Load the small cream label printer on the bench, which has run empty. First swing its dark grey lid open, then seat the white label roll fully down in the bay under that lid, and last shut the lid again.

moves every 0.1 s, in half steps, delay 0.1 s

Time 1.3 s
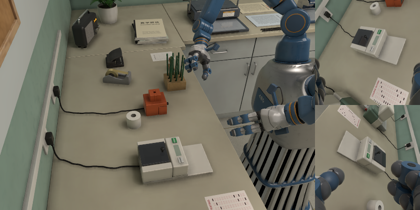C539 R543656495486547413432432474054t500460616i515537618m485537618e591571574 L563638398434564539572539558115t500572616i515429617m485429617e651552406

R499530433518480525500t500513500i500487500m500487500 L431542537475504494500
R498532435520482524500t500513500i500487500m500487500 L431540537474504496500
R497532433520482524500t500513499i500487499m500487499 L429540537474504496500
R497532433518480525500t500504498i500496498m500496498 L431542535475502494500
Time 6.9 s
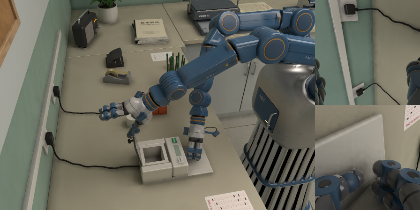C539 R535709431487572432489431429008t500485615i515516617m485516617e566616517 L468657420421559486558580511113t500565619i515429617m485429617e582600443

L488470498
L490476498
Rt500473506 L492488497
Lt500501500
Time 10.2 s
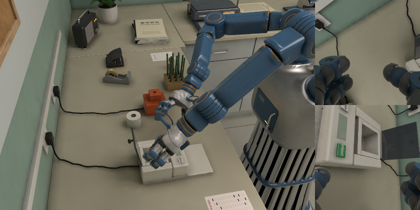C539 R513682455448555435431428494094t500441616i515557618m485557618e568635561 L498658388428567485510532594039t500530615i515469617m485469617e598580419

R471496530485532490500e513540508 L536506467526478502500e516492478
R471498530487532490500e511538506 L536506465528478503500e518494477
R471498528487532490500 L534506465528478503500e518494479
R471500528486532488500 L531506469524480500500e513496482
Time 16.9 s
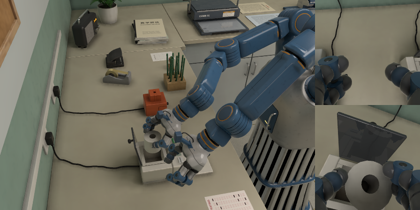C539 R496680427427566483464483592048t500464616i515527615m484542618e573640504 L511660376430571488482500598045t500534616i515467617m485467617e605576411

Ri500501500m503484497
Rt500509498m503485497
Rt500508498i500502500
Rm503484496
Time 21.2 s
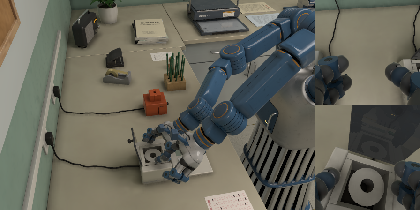C539 R497689423427566483463483591068t500453616i515543617m485544617e576642498 L507660380430571488482500598045t500534616i515467617m485467617e602577414

R501438571500496500500 L435504575
R503458594500494500500 L433504576500500498500
R503470604500494500500 L433504574
R501472606500496500500 L433502574
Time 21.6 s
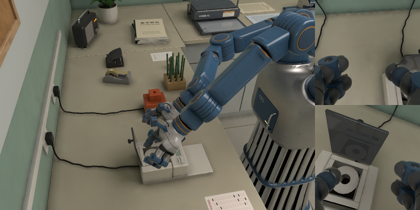C539 R497676437427566481461483590066t500455616i515543617m485544617e568639519 L493661395431571488483500598045t500534616i515467617m485467617e591583430

R503472606500496500500e493492614 L434502570
R503472606500494498500e502492612 L435504573
R501472606500494498500e511492609 L440512571
R501470606500494500500e517488606 L451520567500500500500
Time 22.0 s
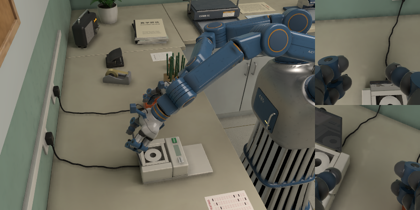C539 R497670460428566478457483589066t500455616i515543617m485544617e565637544 L478662411431572488483500598045t500534616i515467617m485467617e583597445

R503470606500494500500e522490599 L487536544
R503470604 L525544520
R503472604500496500500 L557528509500498500500
R503470604500494500500e538482587 L577508511500496498500
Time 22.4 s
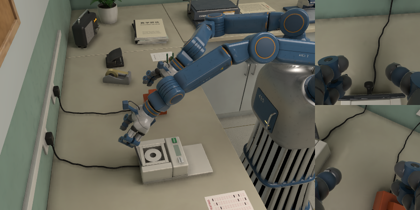C539 R497664483429566475454483587066t500455616i515543617m485544617e570634566 L474670421432572488483500598045t500534616i515467617m485467617e581604450

R503470604500494500500e545486584 L585510514501492496500
R503472604500494500500e546482576 L583522516501490492500
R502474598e547478571 L577536513504486488500
R502476589500496500500e543480558 L567546509504482487500
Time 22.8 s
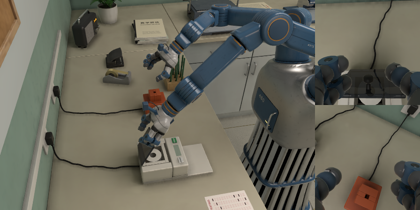C539 R497658506430566472450483585066t500455616i515543617m485544617e579630584 L491673424434574485478500597045t500534616i515467617m485467617e586587450

R501480567500496500500e536488542 L554552507504480487500
R501488543 L542552505504484488500
R501496518 L530548503503488492500
R501498504 L520542499501490494500
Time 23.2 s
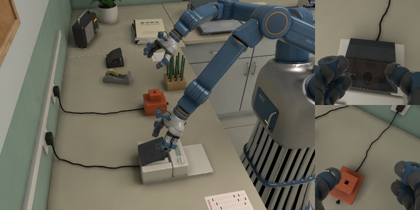C539 R497654521431566470448483584066t500455616i515543617m485544617e586627594 L503683426444580479465500594045t500534616i515467617m485467617e586587457

L510532502501494496500
L504524503
R500500500 L502520500
L502520498
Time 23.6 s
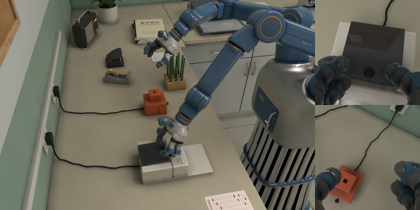C539 R498654522431566470448483584066t500455616i515543617m485544617e587627595 L506691426447582477461500592045t500534616i515467617m485467617e585591459

hold
L498510502
hold
Lm497498502
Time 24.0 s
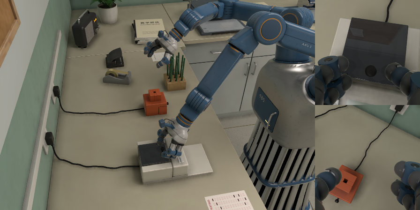C539 R498653522431566470448483584066t500455616i515543617m485544617e587627595 L506693426447582477460501592044t500534616i515467617m487468616e584592458

hold
Lm496498502
Lm495497502
R496502499
Lm494497502
hold
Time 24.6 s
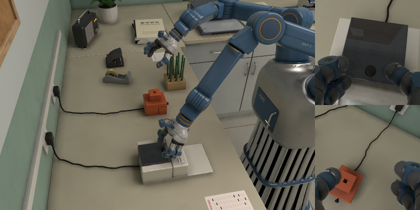C539 R497654522431566470448483584066t500455616i515543617m485544617e587627594 L507693426447582476460501592044t500534616i515467617m487468617e584592459

Lm495497502
Lm495497502
L496498499t500506500i500494500m496490502
L502476500t500512500i500488500m496483501
L515450496502502500500t500516500i500484500m498476499
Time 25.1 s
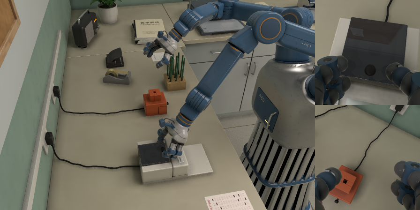C539 R497654522431566470448483584066t500455616i515543617m485544617e587627594 L507692426447582477460501592051t500537616i515465617m482463618e585592459

L534426493502504498500t500513500i500487500m502486499
L555422485502504498500m504495499
L574432471501506496500m503501499
L581444465501508494500
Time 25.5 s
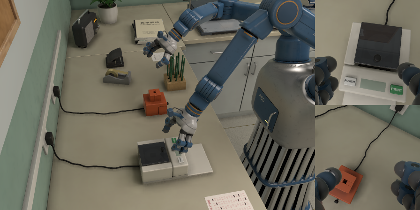C539 R497654522431566470448483584066t500455616i515543617m485544617e587627594 L515677424447582479463500593079t500551616i515451618m484448618e591577455

L581450465503508494500
L569458473503506496500i500499500
L552470480501506496500
L531484487
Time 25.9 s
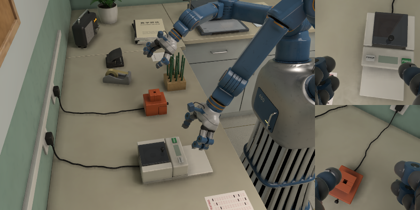C539 R497654521431566470448483584066t500455616i515543617m485544617e587627594 L531667418449584483468500595079t500552616i515450618m484449617e604562441

hold
L502500498
hold
hold
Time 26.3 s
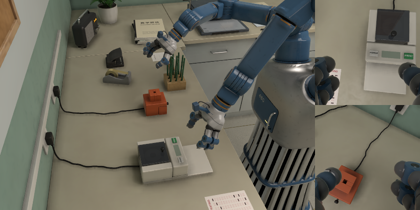C539 R497654521431566470448483584066t500455616i515543617m485544617e587627594 L534666416450585483469500595080t500552616i515450618m484449617e607559439

hold
hold
hold
hold
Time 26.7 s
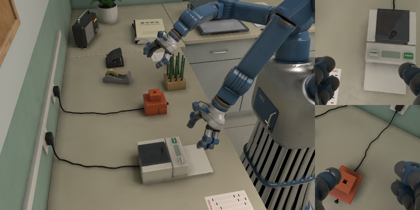C539 R497654521431566470448483584066t500455616i515543617m485544617e587627594 L534666416450585483469500595080t500552616i515450618m484449617e607559440

hold
hold
hold
hold
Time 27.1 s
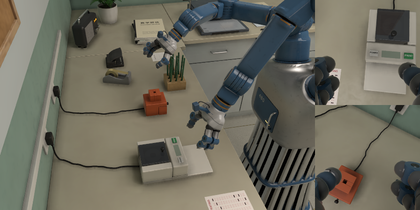C539 R497654521431566470448483584066t500455616i515543617m485544617e587627594 L534666416450585483469500595080t500552616i515450618m484449617e607559440

done
